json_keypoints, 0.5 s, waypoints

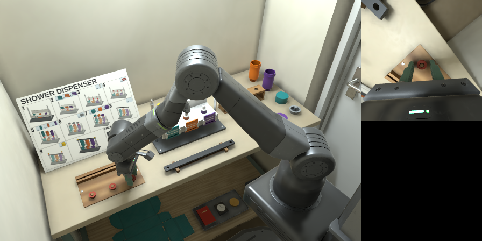R 445 425 25, 0 0 -100, -72 69 0, 40. Base. Camera -230 614 907, 63 -39 -67, -54 -84 -3
{"arm": {"points": [444.8, 425.1, 145.2, 466.1, 404.4, 25.2, 423.1, 445.5, 25.2]}, "base": [0.0, 0.0, 0.000]}

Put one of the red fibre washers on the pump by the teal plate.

{"arm": {"points": [444.9, 425.0, 149.7, 452.1, 418.1, 29.7, 437.6, 431.9, 29.7]}, "base": [-0.1, -0.2, 0.000]}
